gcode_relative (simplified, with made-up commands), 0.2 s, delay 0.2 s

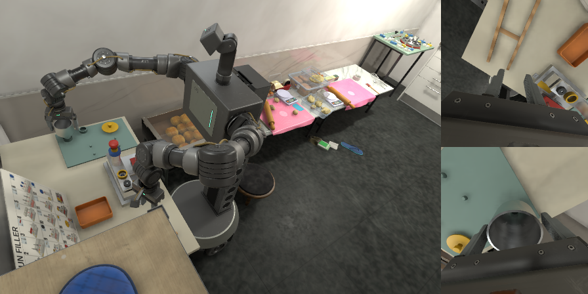R 664 -411 88, -1 0 -100, 94 -33 -1, 104. L 487 253 202, 0 0 -100, 43 -90 0, 41. Base. Camera 684 779 1118, -48 -52 -71, -83 53 17

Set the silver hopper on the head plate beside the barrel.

G4 P0
